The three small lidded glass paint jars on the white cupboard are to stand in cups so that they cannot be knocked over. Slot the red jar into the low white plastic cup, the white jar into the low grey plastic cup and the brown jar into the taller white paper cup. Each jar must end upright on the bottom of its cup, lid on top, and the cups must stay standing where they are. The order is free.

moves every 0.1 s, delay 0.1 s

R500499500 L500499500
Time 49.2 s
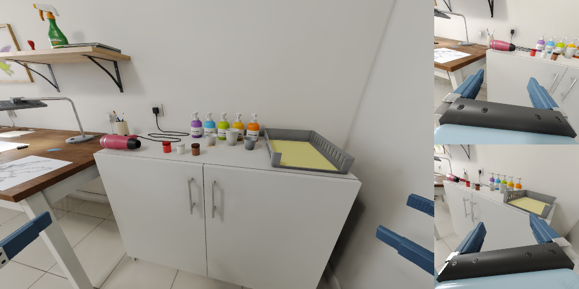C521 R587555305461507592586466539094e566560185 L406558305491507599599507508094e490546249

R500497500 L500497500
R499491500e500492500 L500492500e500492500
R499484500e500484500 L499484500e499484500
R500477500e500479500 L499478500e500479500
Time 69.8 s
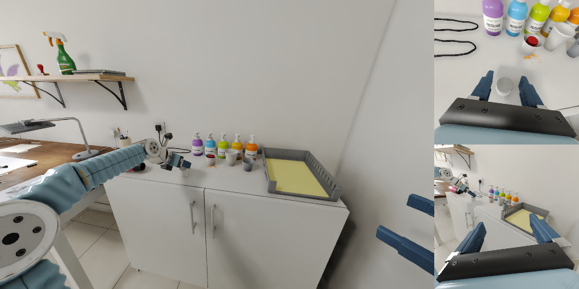C522 R587555304461507592586466539094e566560184 L464585405535562570589500455056e428548286

hold
L500498499500500500477
hold
hold
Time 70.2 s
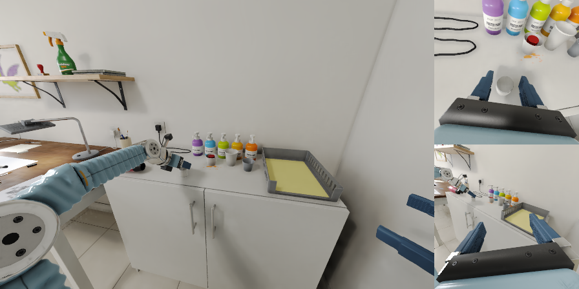C522 R587555304461507592586466539094e566560184 L463585405535562570589500455051e428548286

hold
L500496499
L500486499500501500500
L503474500500502500500
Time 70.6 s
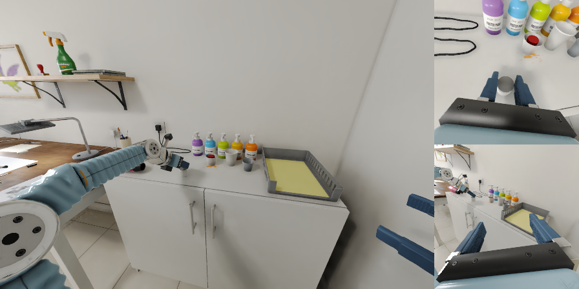C522 R587555304461507592586466539094e566560184 L463585405535562570589500455036e428548286

L513464501501504499500
L524461503501506499500
L537469505501508500500
L548480506501509499500e505509527
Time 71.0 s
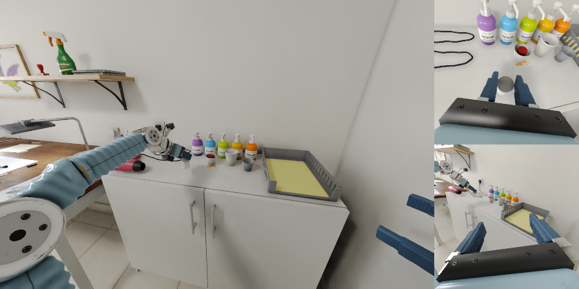C522 R587555304461507592586466539094e566560185 L471570406540562568586500449036e429549292

L554490507502509499500e507510528
L554495507502509499500
L556497507502510499500
L555498506502510498500
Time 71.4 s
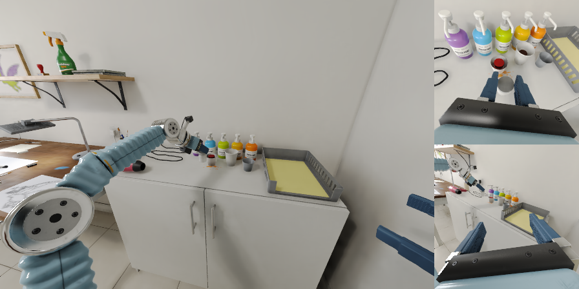C522 R587555304461507592586466539094e566560184 L490567409549560563579500439036e432553301

L555498506501510498500
L554498507501509499500
L553499507502509499500
L551498506502509499500
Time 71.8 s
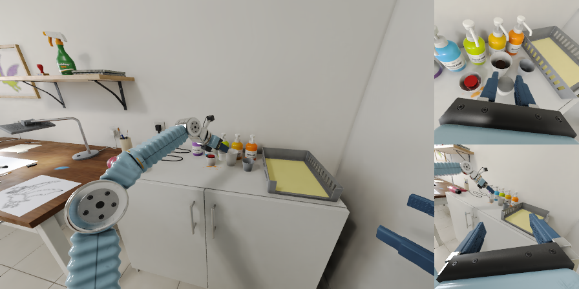C522 R587555304461507592586466539094e566560184 L514567412558559556570500428036e442558313

L541498505501507499500
L530499503501504499500
L515498501501502499500
hold
